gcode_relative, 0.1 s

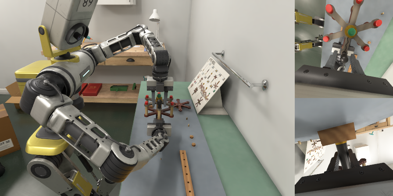R 411 116 844, 0 99 -14, -100 0 0, 29. L 410 47 982, 0 0 -100, 100 0 0, 40. Base. Camera 383 -717 1386, -3 90 -44, 100 3 0

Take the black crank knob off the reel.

T1 G91 G1 X0.0 Y0.0 Z0.0 A0.0 B0.0 C0.0 S0.1
T2 G91 G1 X0.0 Y0.0 Z0.0 A0.0 B0.0 C0.0 S0.0
